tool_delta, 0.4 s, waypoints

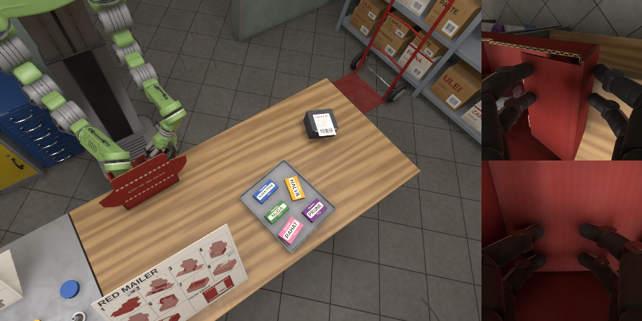R -370 1141 455, 1 100 -1, 82 0 57, 36, tips 18 -26 147, 18 26 146, -18 26 147, -18 -26 146. L -293 1099 585, -35 91 -24, 74 42 52, 61, tips 18 40 147, 18 -37 146, -18 -38 147, -18 39 147. Base. Camera 2009, 4 88 47, 100 -4 0

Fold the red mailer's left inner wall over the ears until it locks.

R503498517500501500509t499497501i500506502m500498501r500501500 L499508509484500500484t500493499i500509499m500509499r500490499 B500500500
